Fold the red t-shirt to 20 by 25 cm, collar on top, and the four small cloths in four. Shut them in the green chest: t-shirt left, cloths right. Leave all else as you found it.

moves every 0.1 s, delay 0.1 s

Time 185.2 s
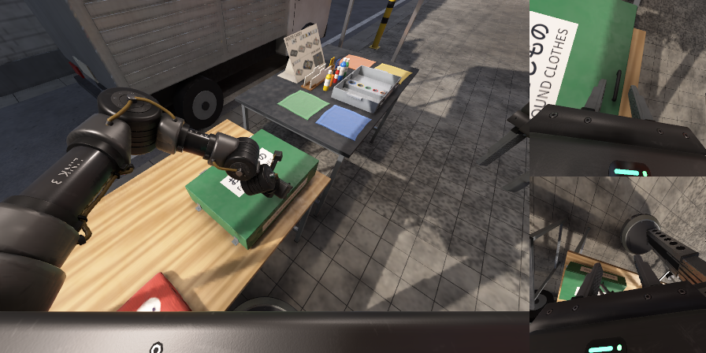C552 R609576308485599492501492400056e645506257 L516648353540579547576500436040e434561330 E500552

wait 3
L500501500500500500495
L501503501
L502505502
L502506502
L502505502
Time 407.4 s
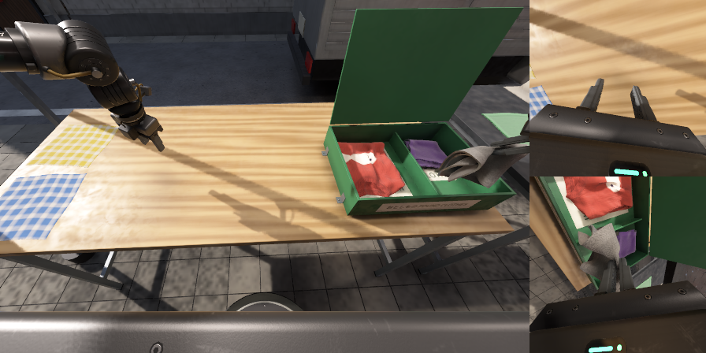C552 R633581333508580560491441580008e659542244 L411610365491597520591516463049e380521307 E500552

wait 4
R504501501
R510504503500499499500
R516507505501499499500
R519510505501498499500
R522511504502498499500
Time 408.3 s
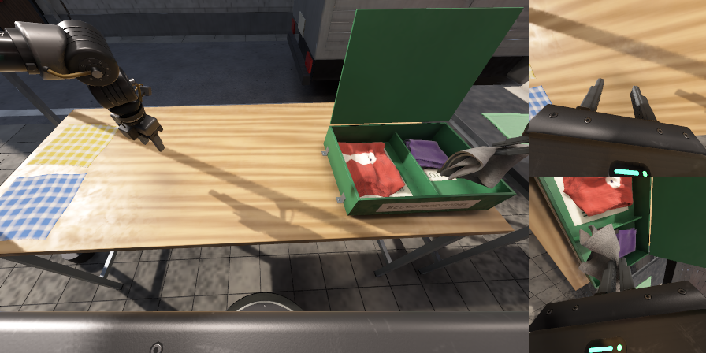C552 R636583334508580560490441580008e659545244 L411610365491597520591516463049e381521307 E500552

R523513502e501523492 Le500500500
R524514501501499499500e501517490
R525515500
R525515500
R524517499500500499500
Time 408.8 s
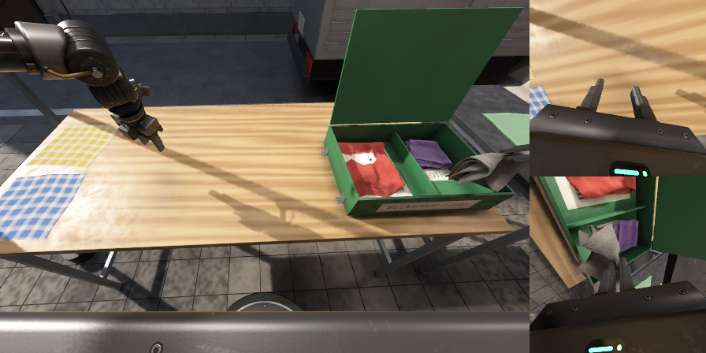C552 R648590335507579561488440579008e659556240 L411610365491597520591516463049e380521307 E500552

R520520497498500499500e500505492
R515522496496500499500
R509522496494501500500
R504520496493501500500
R502518496493501500500
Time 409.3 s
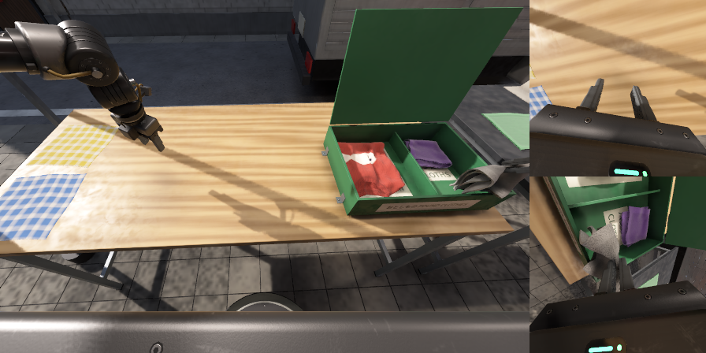C552 R657600334508582557488444582008e659558237 L411610365491597520591516463049e380521307 E500552

R501514496494500500500
R500507498
hold
hold
R500500499499500500500
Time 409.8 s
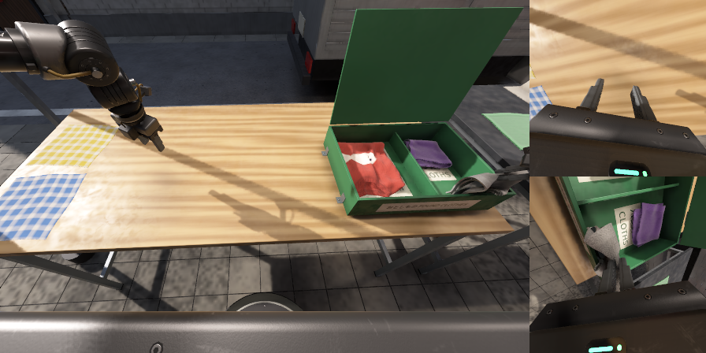C552 R658606333508586551489450586008e659556239 L411610365491597520591516463049e380521307 E500552

hold
hold
hold
hold
hold
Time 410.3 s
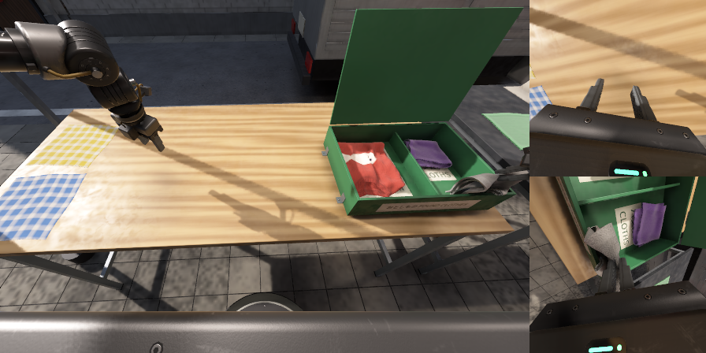C552 R658606332508586550489451586008e659556239 L411610365491597520591516463049e380521307 E500552

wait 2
R500500500
R500503501499501500500
R500507503497501500500
R499512506496501500500
R499514509495501500500
R499515511494501500500
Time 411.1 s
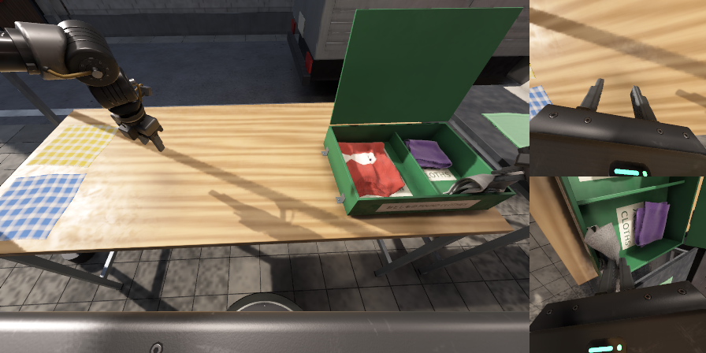C552 R658608334509587548490453588008e659553242 L411610365491597520591516463049e380521307 E500552

R499514514495500501500e498485524
R499513516495500501500e497488525
R500513516495500501500e495490528
R499512517495501500500e494490529
R499513516496501500500e494494526
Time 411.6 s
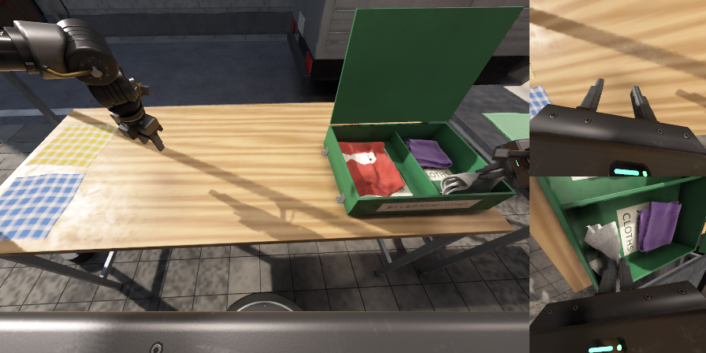C552 R657616341508592539492461592008e658546254 L411609365491597520591516463049e380521307 E500552

R499513516496500501500
R499513515496500501500
R499513514496500501500
R499511513497501500500
R500507509498501500500
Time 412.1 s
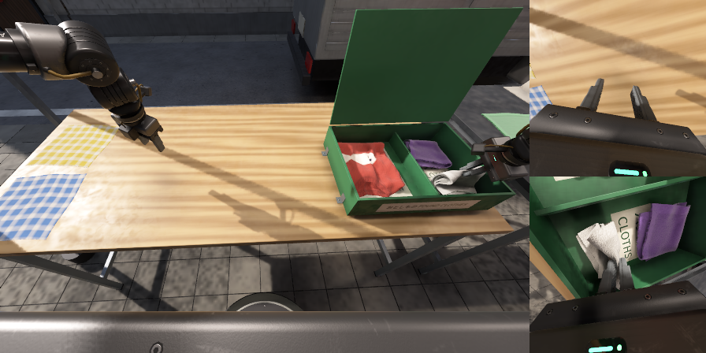C552 R657623349507594533493468594008e654544267 L411610365491597520591516463049e380521307 E500552

R499505506498500500500
R500502503
hold
hold
hold
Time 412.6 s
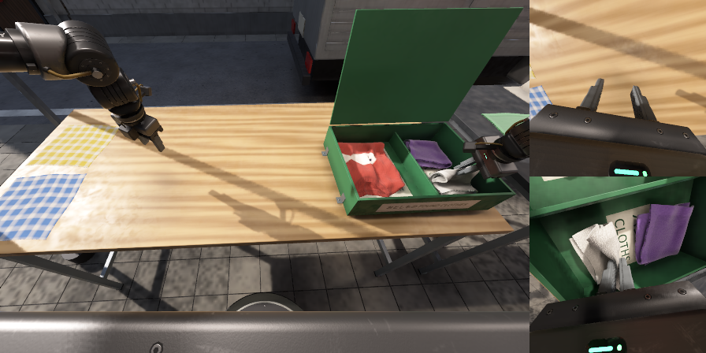C552 R657625352507595531493470595008e652543272 L411610365491597520591516463049e380521307 E500552

hold
R500502502499500500500
R500504504
R499508507497500501500
R499510509496500501500
R499511511496500501500
R499512510496501500500
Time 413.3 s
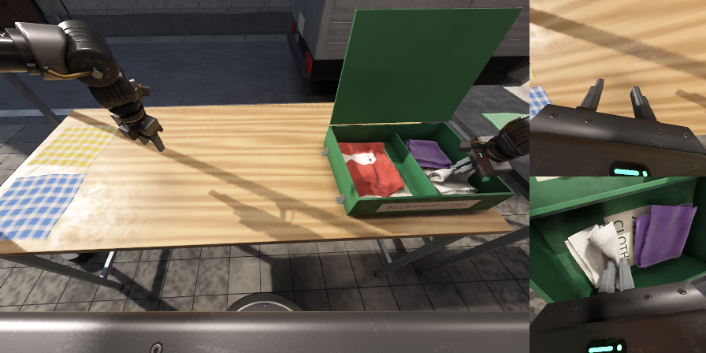C552 R657628355506596528493473596008e650544277 L411610365491597520591516463049e380521307 E500552

R500512509496501500500
R500513508496500501500
R500513508496500501500
R499513507496500501500
R499510505496500500500
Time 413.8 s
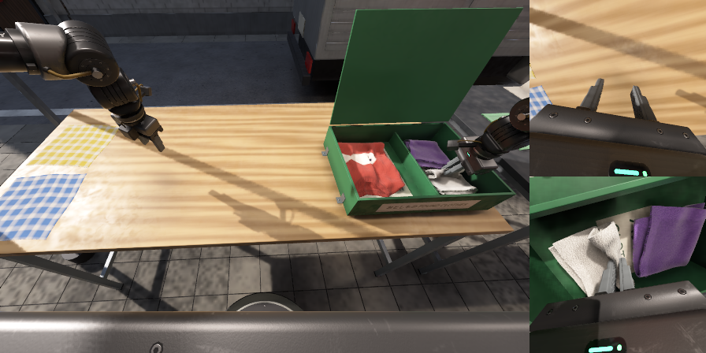C552 R657635359505598521494479598008e644546287 L411610365491597520591516463049e380521307 E500552

R500507502497500500500
R500504501
hold
hold
hold
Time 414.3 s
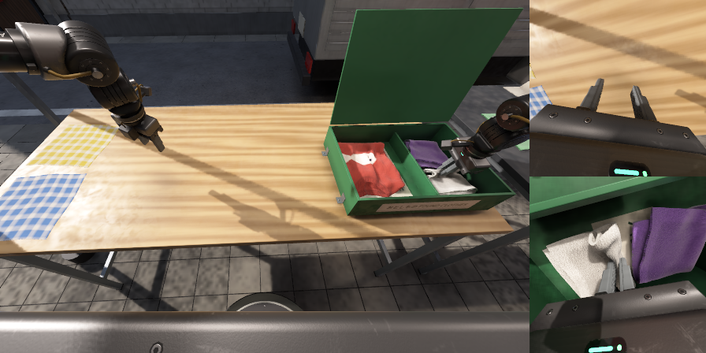C552 R657637361504598518494482598008e641547292 L411610365491597520591516463049e381521307 E500552

R500500500
R501498501
R502496503499500500500
R502496505
R502497507
R502499507
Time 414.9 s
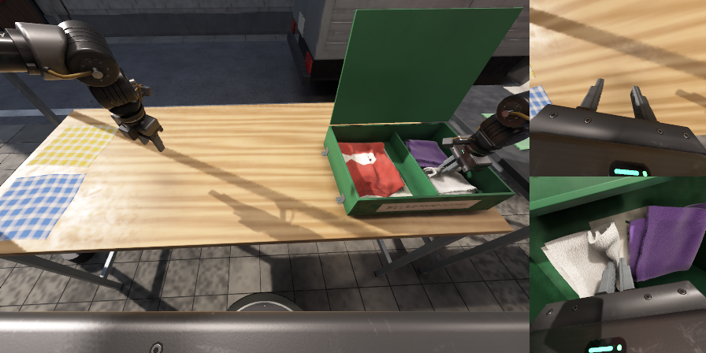C552 R657636362504598518494483598008e640547294 L411610365491597520591516463049e380521307 E500552

R502500506
R502500505
hold
hold
hold
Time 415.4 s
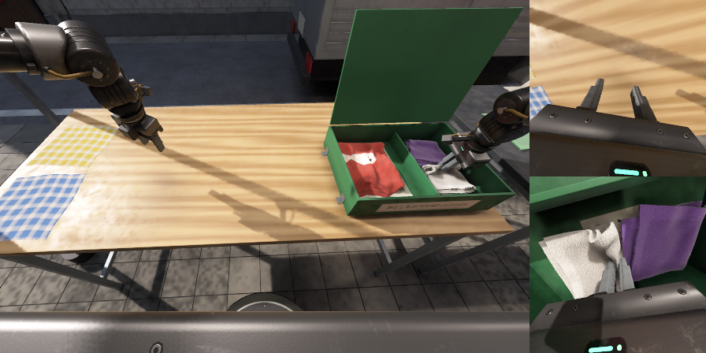C552 R658636365504598517494483598008e637547297 L411610365491597520591516463049e380521307 E500552

R499496502500500500520
R499493505
R498488507501500500500
R499484506503500500500
R499479502504500499500
